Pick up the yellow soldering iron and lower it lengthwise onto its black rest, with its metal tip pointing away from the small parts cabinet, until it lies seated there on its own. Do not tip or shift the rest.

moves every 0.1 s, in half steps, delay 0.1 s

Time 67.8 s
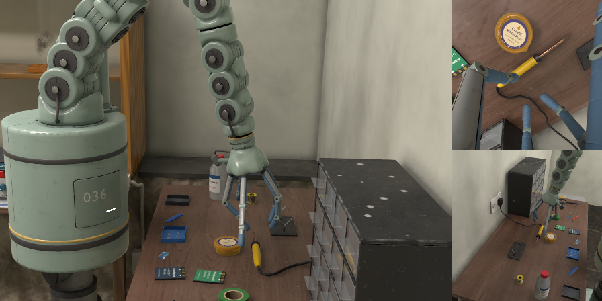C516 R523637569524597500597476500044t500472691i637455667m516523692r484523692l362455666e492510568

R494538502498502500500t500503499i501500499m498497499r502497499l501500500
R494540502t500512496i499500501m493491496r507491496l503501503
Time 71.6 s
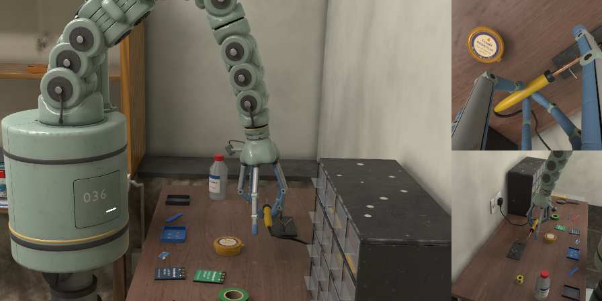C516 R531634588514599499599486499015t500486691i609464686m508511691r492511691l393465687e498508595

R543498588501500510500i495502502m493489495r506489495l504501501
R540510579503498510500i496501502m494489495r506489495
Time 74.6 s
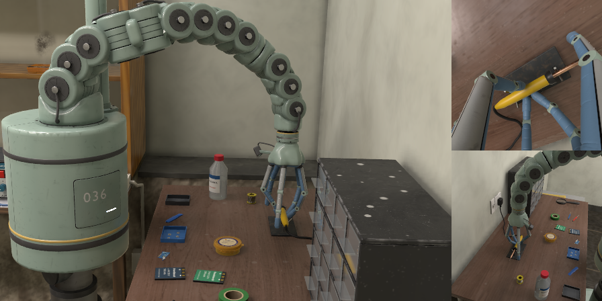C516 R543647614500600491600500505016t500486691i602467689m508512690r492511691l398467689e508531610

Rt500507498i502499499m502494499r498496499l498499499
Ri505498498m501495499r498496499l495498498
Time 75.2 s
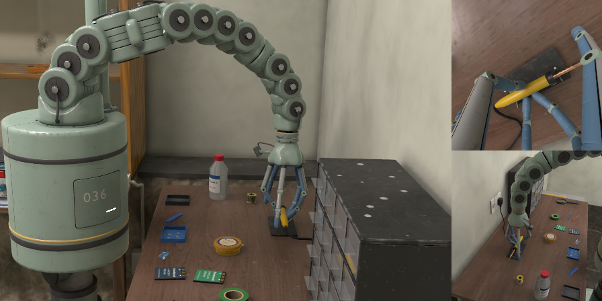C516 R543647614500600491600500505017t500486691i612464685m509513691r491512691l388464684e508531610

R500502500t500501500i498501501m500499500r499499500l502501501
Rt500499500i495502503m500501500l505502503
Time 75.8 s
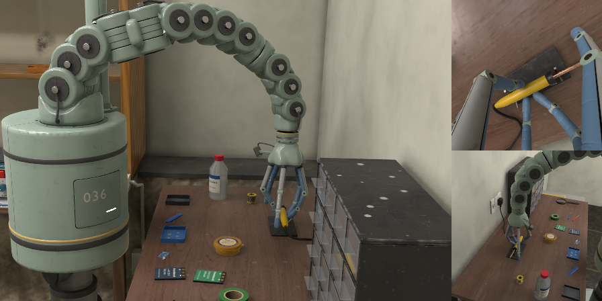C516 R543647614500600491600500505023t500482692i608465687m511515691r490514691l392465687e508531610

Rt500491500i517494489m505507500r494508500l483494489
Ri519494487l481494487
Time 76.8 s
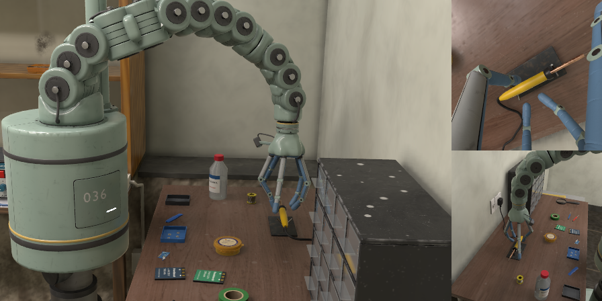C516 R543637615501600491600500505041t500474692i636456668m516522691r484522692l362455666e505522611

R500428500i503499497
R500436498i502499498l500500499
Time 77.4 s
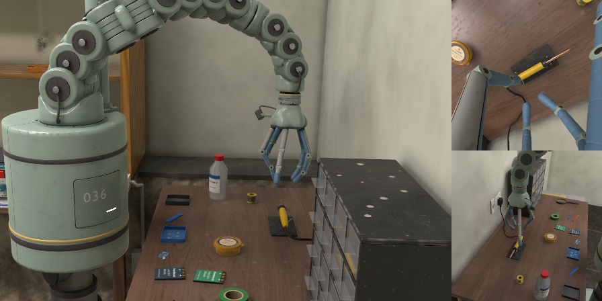C516 R542621614500600491600501504041t500474692i638455666m516522691r484522692l362455665e502511611

hold
hold
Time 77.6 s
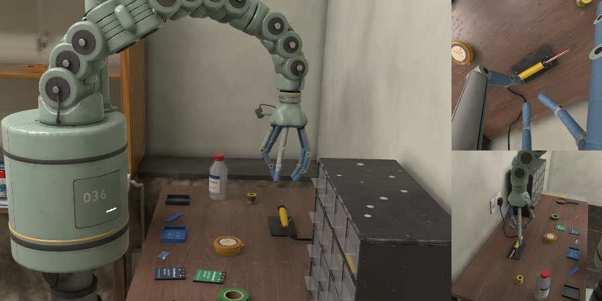C516 R542621614500600491600501504041t500474692i638455666m516522691r484522692l362455665e502511611

hold
hold
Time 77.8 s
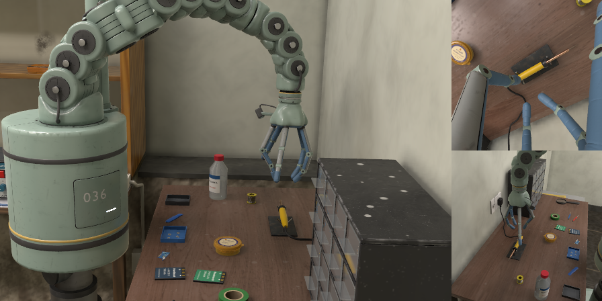C516 R542621614500600491600501504041t500474692i638455666m516522691r484522692l362455665e502511611

hold
hold
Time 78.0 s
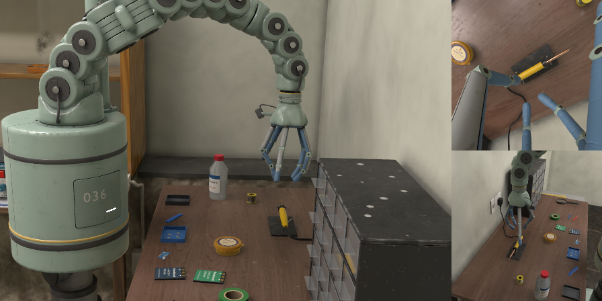C516 R542621614500600491600501504041t500474692i638455666m516522691r484522692l362455665e502511611

hold
hold
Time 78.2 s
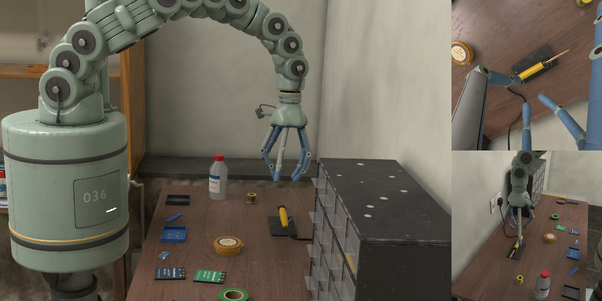C516 R542621614500600491600501504041t500474692i638455666m516522691r484522692l362455665e502511611

hold
hold
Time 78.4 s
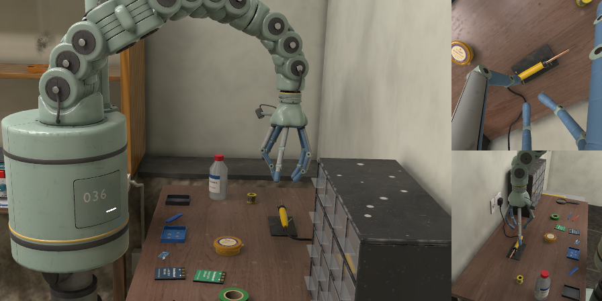C516 R542621614500600491600501504041t500474692i638455666m516522691r484522692l362455665e502511611

done
